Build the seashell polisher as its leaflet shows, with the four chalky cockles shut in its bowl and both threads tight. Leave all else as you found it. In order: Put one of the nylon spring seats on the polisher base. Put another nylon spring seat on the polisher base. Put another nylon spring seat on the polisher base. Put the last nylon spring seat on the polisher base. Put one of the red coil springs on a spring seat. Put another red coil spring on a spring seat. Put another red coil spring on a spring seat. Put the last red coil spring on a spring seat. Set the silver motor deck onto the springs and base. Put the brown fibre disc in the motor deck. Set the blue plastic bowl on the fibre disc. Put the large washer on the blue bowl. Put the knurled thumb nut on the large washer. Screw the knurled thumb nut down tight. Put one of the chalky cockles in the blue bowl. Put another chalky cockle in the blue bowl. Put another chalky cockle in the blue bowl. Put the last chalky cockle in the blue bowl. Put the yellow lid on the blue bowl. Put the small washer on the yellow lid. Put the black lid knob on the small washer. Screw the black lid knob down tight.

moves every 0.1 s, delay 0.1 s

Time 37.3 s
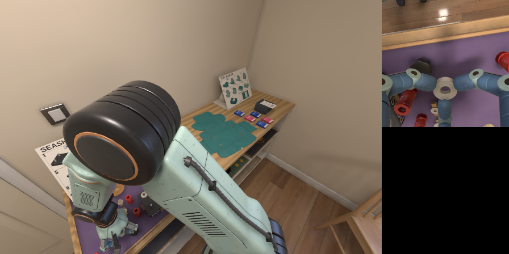C539 R439661290499600499400499494024t500479631i517510632m482509631e488527284

R539488543500514499500
R536494540500512499500
R527500530501507499500
R518504520501504499500
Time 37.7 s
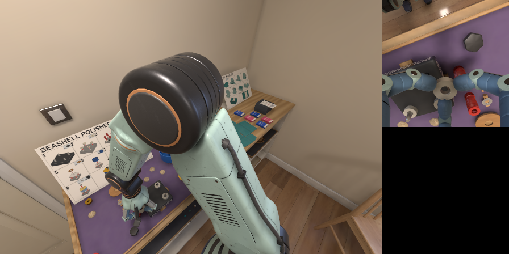C539 R455655309499600498401499514024t500479631i517510632m482509631e500521290

R508504509
Rt500503499i494496496
hold
R500500500
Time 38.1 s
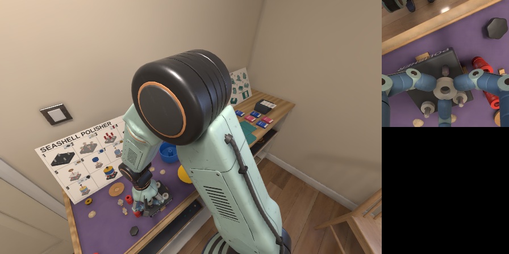C539 R459656314500600499402500517024t500479631i517510632m482509631e502521293

R500501500
R500507500
R499513499
R499514499
